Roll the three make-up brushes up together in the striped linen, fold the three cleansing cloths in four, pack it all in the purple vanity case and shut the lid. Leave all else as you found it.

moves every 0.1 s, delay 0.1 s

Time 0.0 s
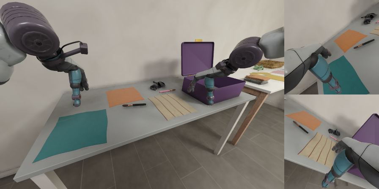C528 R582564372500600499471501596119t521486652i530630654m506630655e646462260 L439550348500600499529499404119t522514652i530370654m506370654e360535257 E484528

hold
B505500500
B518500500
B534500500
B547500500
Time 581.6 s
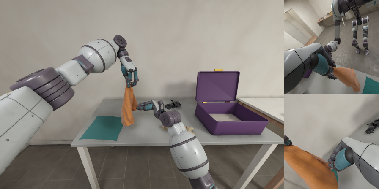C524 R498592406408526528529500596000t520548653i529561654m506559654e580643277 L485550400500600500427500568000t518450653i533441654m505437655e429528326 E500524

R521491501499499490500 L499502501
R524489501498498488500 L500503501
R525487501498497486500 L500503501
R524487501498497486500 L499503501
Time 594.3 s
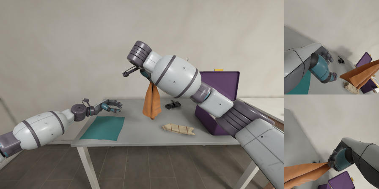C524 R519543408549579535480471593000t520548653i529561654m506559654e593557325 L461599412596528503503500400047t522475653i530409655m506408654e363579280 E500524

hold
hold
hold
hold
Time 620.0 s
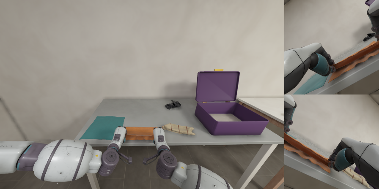C524 R529637385502568573502427568000t520547653i529560654m506559654e625629265 L473637386502568573498573432000t523452654i531438655m506443653e373567295 E500524

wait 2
R501502500t504524491i500487495m501495497 L500502501t501476490i497516493m501503498
R501504501t503517495i500493497m500499498 L500504501t500484494i498509496m500499499
R501503502t501504498i500508501m500508500e501498502 L500502502t499497499i500496500m500491502e502499502
R500499502t500504499i499509502m500506500 L499499502t499498500e502497502
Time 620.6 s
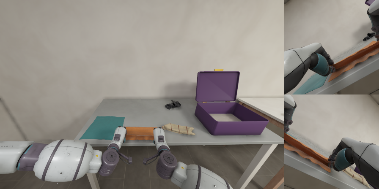C524 R529638385502568573502427568000t521546654i531560654m506560654e625629265 L473637387502568573498573432000t522452653i529437655m506442652e373568296 E500524

R501497502t502501500i499511502m500508501 L500497502t499502500i500495499m500490502
R500497502t503503500i500509500m500503501 L500498502t499501500i499498499
R500497502t502499499i500512498m500505500 L500497502t500504500i499495499m500495500
R499498502t501495499i500512497m500506500 Lt500507500i500493500m500494500
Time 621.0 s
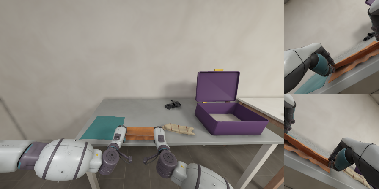C524 R529637386502568573502427568000t521547654i529567656m506568655e626628266 L472637388502568573498573432000t521452653i530432654m506431655e373567296 E500524

Rt500490500i500509499m500509500 L500499501t500509500i500491500m500492500
R500500500t500497500i500499501m500502500 L500500500t500501500i500500501m500499500
R500500496t499497500i500499501m500503500 L500500496t500502500i500499501m500499500
R500500492t500495500i500502500m500505500 L500500492t500504500i500497500m500497500
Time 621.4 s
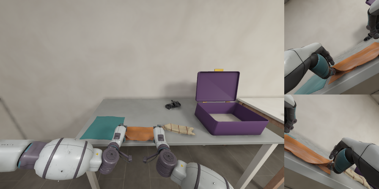C524 R529637387502568573502427568015t522541653i529578654m506576654e625628267 L472636388502568573498573432015t521459653i530424654m506424654e373566296 E500524

R500500488t500491500i500508500m500509500 L500500488t500508500i500492500m500492500
R499500486t500491500i500508500m500508500 L499500486t500509500i500490500m500490500e497500497
R499500485m500505500 L499500486e497499497
R500500487 L499500487i500497500e497500497
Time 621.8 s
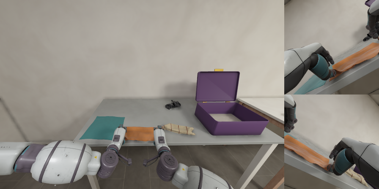C524 R529637382502568573502427568029t521534653i530583654m506583654e627629264 L472636383502568573498573432027t521465653i530418655m506418654e372567295 E500524

R500500490 L500500489
R499499492t500498500i500502500m500502500 L500499492
R500492495497499500500t500495500i500505500m500505500 L499492496498500500500t500504500i500497500m500497500
R501484498493498500500t500492500i500508500m500508500e509486511 L498484498495500500500t500507500i500493500m500494500
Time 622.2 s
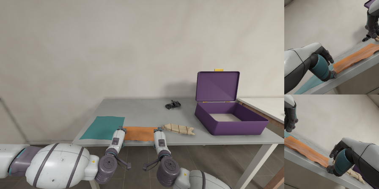C524 R528636377502568573502427568034t521531653i530585654m506585654e628629262 L472636379502568573498573432033t521468653i530415655m506415654e371567293 E500524

R501475499490496500500t500490500i500510500m500510500e512478518 L496475499491500500500t500508500i500492500m500493500
R500472499487494500500t500499500i500501500m500501500e512474520 L494472499489500501500t501500500i500501500m500501500e488470494
R500475500487493499500t500498500i500501500m500501500e513473520 L491474500489500501500t501501500i500500499m500499500e489470493
R499481501488491498500t500496500i500503500m500503500 L489479502490500501500t500503500i500497500m500497500e490475492
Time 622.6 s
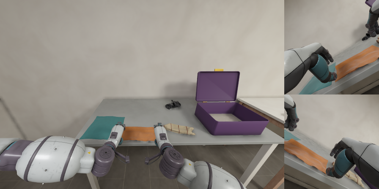C524 R529628376499577564498436577051t521522653i530594654m506594654e632621267 L471627378502576565498565424046t521475653i530409655m506409654e367559291 E500524

R498486503488490498500t500492500i500508500m500508500 L486484504490500500500t500507500i500493500m500493500e489477490
R497486504489489498500t500490500i500510500m500510500 L484483506490500500500
R496488504489489497500t500489500i500511500m500511500 L480484508490500500500t500503500
R495489505489489497500t500488500i500511500m500511500 L477485509491500500500
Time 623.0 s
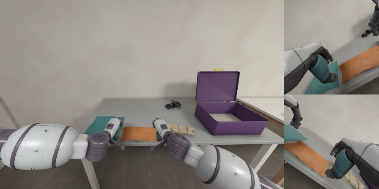C524 R528622377494587549484450585063t521516653i530600654m506600655e637610275 L465620379501585553498553415055t521479653i530404655m506404655e362548287 E500524

R493490507489489498500t500488500i500511500m500511500 L474487510491500500500e487479484
R492491508489489498500t500489500i500511500m500511500 L471488512491500501500e489480485
R491492509490489498500t500490500i500509500m500509500 L469489515491500501500e489481485
R490494510490490498500m500506500 L467492516490500500500e492483487
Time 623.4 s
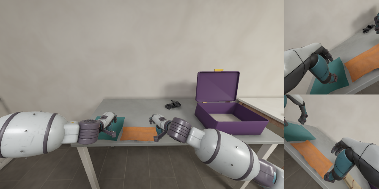C524 R525618379492594534468465588092t521502653i530615655m506614655e638600283 L454615383501591542497542409056t521480653i530404655m506403654e357540281 E500524

R491496510490491498500 L468494515491500500500e492485488
R492495510492492498500 L470494515493500500500e495489491
R493501507493493498500 L475500511494500500500e496493494
R495497507496495499500 L482496510496500500500
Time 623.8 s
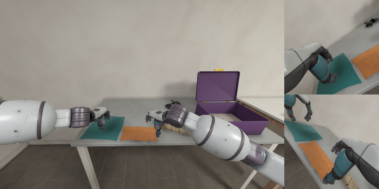C524 R521616382491598519455479587104t521495653i530620655m506620655e635593291 L441612388501596529497529404057t521480653i530404655m506403654e354534275 E500524

L490500505
R500500501
R500499500500500500500
hold
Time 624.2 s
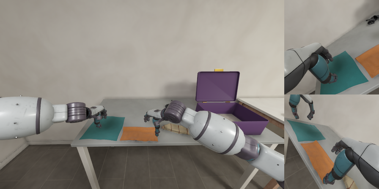C524 R520616383492598515451483585104t521495653i530620655m506620655e633591293 L435612391501597526497526403057t521480653i530404655m506403654e353533274 E500524

R499500500500499500500
R497501502499496500500
R495501505499492499500
R492501508498487498500
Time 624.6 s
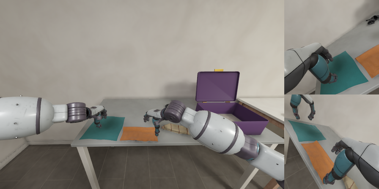C524 R519616384492599515449483584104t521495653i530620655m506620655e633591294 L436612391501597526497526403057t521480653i530404655m506403654e353533275 E500524

R489502509498484497500
R488504509497482497500
R488505509497482498500
R488506509498482498500
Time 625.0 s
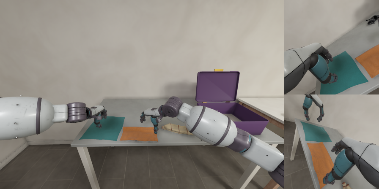C524 R515617387493599510431488571104t521495653i530620655m506620655e629588299 L436612391501597526497526403057t521480653i530404655m506403654e353533275 E500524

R488508509498482498500
R488509509497483497500
R488510508497483497500
R488509507498482498500
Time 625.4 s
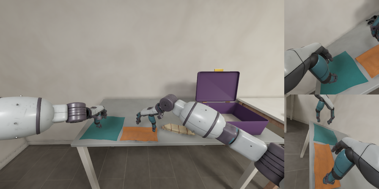C524 R510621390495600504414493551104t521495653i530620655m506620655e621587305 L436612391501597526497526403057t521480653i530404655m506403654e353533275 E500524

R489512507498482498500
R488517506499482497500
R488522506500482497500e475501513
R489524505500484498500
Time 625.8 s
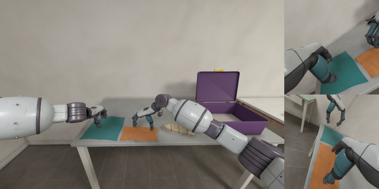C524 R505626393498600500404498526104t521495653i530620655m506620655e611587311 L436612391501597526497526403057t521480653i530404655m506403654e353533275 E500524

R491522505500486498500
R493519503500489498500
R495514502500492499500
R498508501
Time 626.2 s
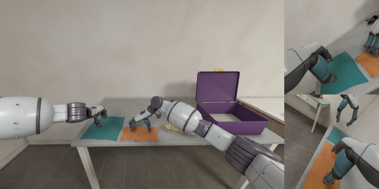C524 R501635395500600500400500505104t521495653i530620655m506620655e602589314 L436612391501597526497526403057t521480653i530404655m506403654e353533274 E500524

hold
hold
hold
R500501500
R500502500
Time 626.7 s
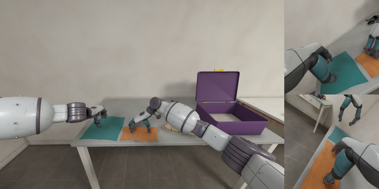C524 R500637395500600500400500502104t521495653i530620655m506620655e600589315 L436612391501597526497526403057t521480653i530404655m506403654e353533275 E500524

R500503500
R500503500
R500503500
R500503500
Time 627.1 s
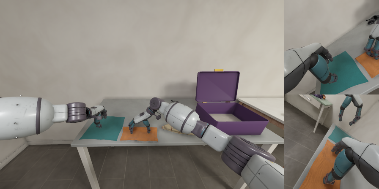C524 R500638395500600500400500502104t521495653i530620655m506620655e600590314 L436612391501597526497526403057t521480653i530404655m506403654e353533274 E500524

R500504500
R500504500
R500503500
R500503500
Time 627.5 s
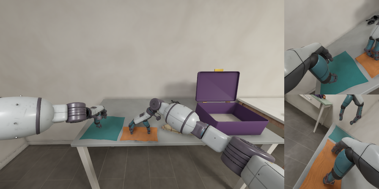C524 R500640395500600500400500502104t521495653i530620655m506620655e600590314 L436612391501597526497526403057t521480653i530404655m506403654e353533274 E500524

R500503500
R500503500
R500503500
R500504500
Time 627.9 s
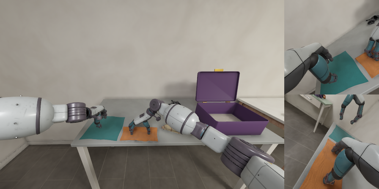C524 R500641395500600500400500502104t521495653i530620655m506620655e599591314 L436612391501597526497526403057t521480653i530404655m506403654e353533274 E500524

R500503500
R500500500
hold
hold
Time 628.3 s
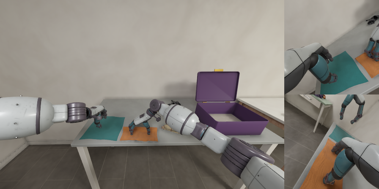C524 R500641395500600500400500502104t521495653i530620655m506620654e599592314 L436612391501597526497526403057t521480653i530404655m506403654e353533275 E500524

R500500500
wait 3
R500501500
R500502500
R500503500
hold
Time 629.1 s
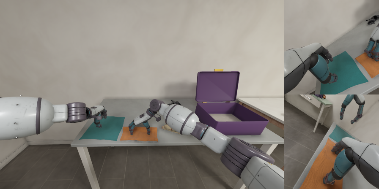C524 R500641395500600500400500502104t521495653i530620655m506620654e599591314 L436612391501597526497526403057t521480653i530404655m506403654e353533275 E500524

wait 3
R500503500
R500503500499499499500
hold
hold
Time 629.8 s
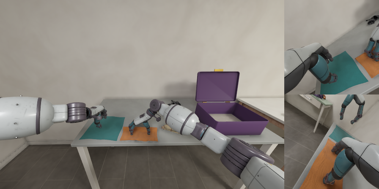C524 R500641395500600500400500502104t521495653i530620655m505620654e599592314 L436612391501597526497526404057t521480653i530404655m506403654e353533275 E500524

R501503500500502499500m501501500
R503503500500506499500t501501500
R505503501500510499500t501501501
R506503502500512499500
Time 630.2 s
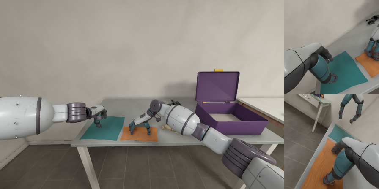C524 R501641395500600500400500507105t521496653i530620655m507622654e600592313 L436612391501597526497526403057t521480653i530404655m506403654e353533275 E500524

R505503502499513499500m499499501
R504503501499514499500m499498501
R505503502500515499500t501500500
R505504502500516499500t500501500i500498500
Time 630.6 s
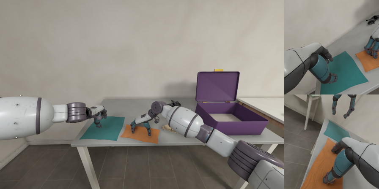C524 R503641396500600499403500526104t521496654i530620655m506622654e605592311 L436612391501597526497526404057t521480653i530404655m506403654e353533275 E500524

R505504502500516499500t500505501i500495501m499497501
R506504502500516499500t500508501i500493501m500496500
R505504502500517499500i500495501
R505504501500517500500t501503500i500498500
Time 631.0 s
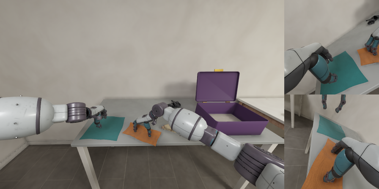C524 R505641397501600500412500547096t521501654i530614655m506620654e609593309 L436612391501597526497526404057t521480653i530404655m506403654e353533275 E500524

R504504501500517500500t501500500
R505504502500518499500t501498499i500501499
R504504502500518500500m499499500
R504504502500518500500t501498499
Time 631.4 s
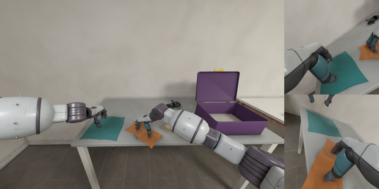C524 R507641397501600500427501568094t521502654i530613655m507618654e612594307 L436612391501597526497526403057t521480653i530404655m506403654e353533275 E500524

R504504502500518500500m499498501
R504504502499518499500t501500500
R504504501499517499500i500499500m500497500
R504504501500517499500
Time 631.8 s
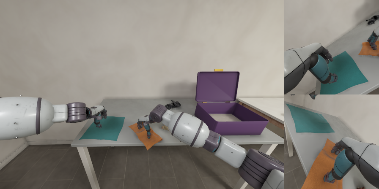C524 R508641398500600500446500584095t521500653i530614655m506618654e612597306 L436612391501597526497526404057t521480653i530404655m506403654e353533275 E500524

R504504502500517499500
R504504502499516500500
R503504502499516500500
R504504502500515499500
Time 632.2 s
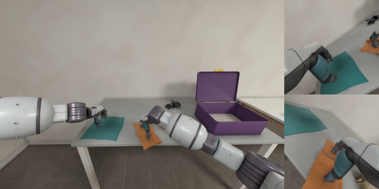C524 R510642399500600500467500594094t521501653i530613655m506616654e610599305 L436612391501597526497526403057t521480653i530404655m506403654e353533275 E500524

R503504501500514499500
R503504501499514499500
R502504501499513500500
R503504501500512500500
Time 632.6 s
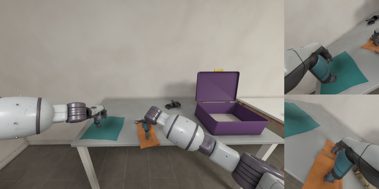C524 R511642400501600500487500599094t521500653i530613655m506616654e607601305 L436612391501597526497526404057t521480653i530404655m506403654e353533275 E500524

R503504501500509499500
hold
hold
R500504500499501500500
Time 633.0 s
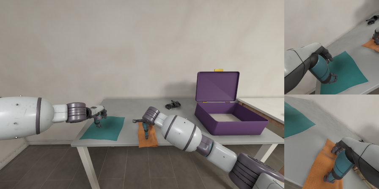C524 R512642400501600500496500600094t521500653i530613655m507616654e605603306 L436612391501597526497526404057t521480653i530404655m506403654e353533275 E500524

hold
hold
hold
R500495500500500500500t501503500i500499500m499499501
R500488498502500500500t501511501i500493501m499496501
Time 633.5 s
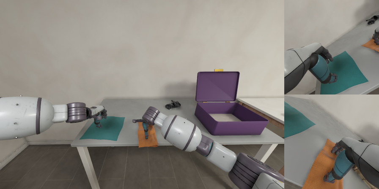C524 R511641400501600500497500600094t521500653i530613655m506616654e605603306 L436612391501597526497526404057t521480653i530404655m506403654e353533275 E500524

R500479492508500501500t501520500i500487500m500492500
R501474482513500501500t501526499i500482499m500490499
R502476475515500501500t500495499i500503499m500499500
R501486482510500500500t499490500i500506500m500500501e515502490
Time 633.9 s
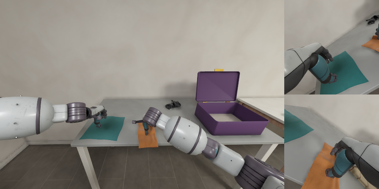C524 R512632396500599514497486599059t522523653i530598654m506607654e609603303 L436612391501597526497526403057t521480653i530404655m506403654e353533274 E500524

R500497493t499491500i500504500m500497501
Rt500503500i500495500m500492500
Rm500490500
Rt500505500i500495500m500495500
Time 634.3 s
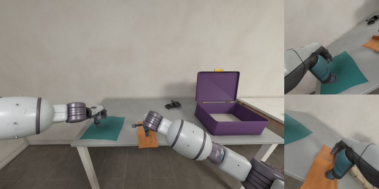C524 R512630393500598519497481598068t521513653i530602654m506603655e613603300 L436612391501597526497526403057t521480653i530404655m506403654e353533274 E500524

Rt500504500i500495500m500495500
hold
Rt500501500i500499500m500499500
R500500498501500500500t500499500m500499500
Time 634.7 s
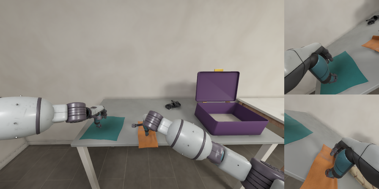C524 R512630393500598519497481598059t522518654i530597655m506597655e613603301 L436612391501597526497526404057t521480653i530404655m506403654e353533275 E500524

R500498490504500500500t500502500i500499500
R500497480508500500500t500508499i500494499m500497499
R500497471513500501500t500500499i500499500m500500499
R501497467515499501500t499500500m500501500e519513477
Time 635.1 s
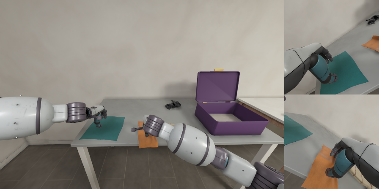C524 R512629387500596527497473596052t522522653i530594654m506595654e615605298 L436612391501597526497526403057t521480653i530404655m506403654e353533274 E500524

R501498468516499500500e518512477
R502499471516499500500e516512477
R502502473516499500500e514514476
R503502476516500501500e513514476
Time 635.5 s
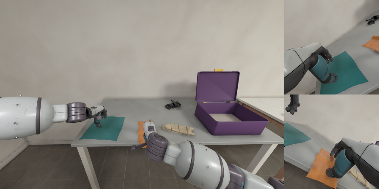C524 R513628375498587549496451587056t521520653i530596654m506597654e623610289 L436612391501597526497526403057t521480653i530404655m506403654e353533274 E500524

R505504478516500501500
R506504480516499500500
R505506482516499500500
R504508485516500500500
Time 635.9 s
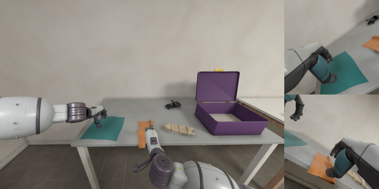C524 R515628367497573568496432573056t521520653i530596654m506597654e628616278 L436612391501597526497526403057t521480653i530404655m506403654e353533274 E500524

R502516489514500500500e503513481
R500524493511500500500e500512485
R499531497508500500500e497512487
R500533501505500500500e495512490
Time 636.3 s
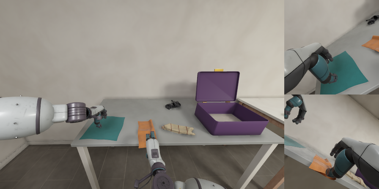C524 R515634363496560580497420560056t521520653i530596654m506597654e630621270 L436612391501597526497526403057t521480653i530404655m506403654e353533274 E500524

R500529507e495508495
R500521513e494505501
R500511518e494501506
R499505519e495499508
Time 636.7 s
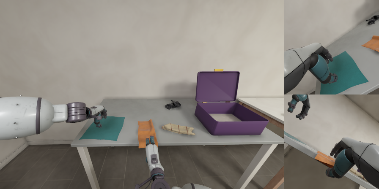C524 R515645367496557582497418557056t521520653i530596654m506597654e628625268 L436612391501597526497526403057t521480653i530404655m506403654e353532274 E500524

R500501518e495498508
R500500515e497498506
hold
R500500502
